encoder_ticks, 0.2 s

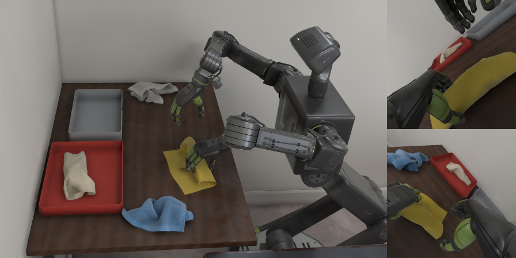R joints 106 41 -84 116 -96 87 -118, 432 -107 955, -16 -4 -99, 96 23 -17, 69, tips 15 5 124, 21 89 125, 4 89 125, -13 89 122, -27 88 110. L joints 112 12 -119 131 46 -89 130, 415 26 837, 28 3 -96, -96 -6 -28, 61, tips 18 4 124, 21 -74 126, 4 -71 126, -12 -66 122, -28 -90 109. Torso joints 282. Base. Camera 640 1392 1935, -12 -82 -56, -99 11 6
3251,2516,1097,3368,953,3037,706,69,15,5,124,21,89,125,4,89,125,-13,89,122,-27,88,110,3327,2184,693,3537,2573,1032,3529,61,18,4,124,21,-74,126,4,-71,126,-12,-66,122,-28,-90,109,282,0,0,2048

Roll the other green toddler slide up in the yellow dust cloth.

3254,2516,1097,3373,951,3039,709,70,15,5,124,21,89,125,4,89,125,-13,90,122,-28,91,108,3330,2197,705,3527,2598,1055,3504,46,16,-13,125,21,-65,124,4,-66,124,-12,-63,122,-28,-90,109,282,0,0,2048
